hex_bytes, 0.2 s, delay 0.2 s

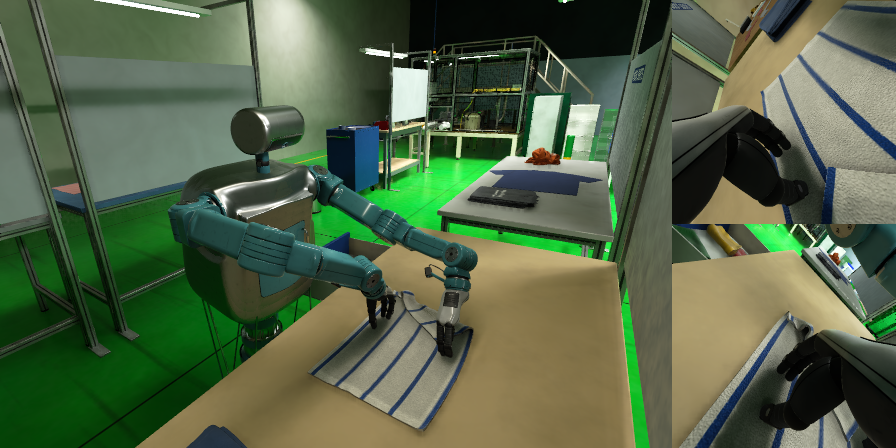R 105 607 876, 0 100 0, 59 0 81, 45, tips 15 17 124, 21 77 126, 4 77 125. L 265 606 758, 9 99 -6, 46 1 89, 46, tips 15 -17 124, 21 -77 125, 4 -77 125. Base. Camera 1435, -1 34 94, 100 3 0

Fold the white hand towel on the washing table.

80C7FD80480080080086D800800800800800800800800800804802811800800800862800800800800800800800800800800800800
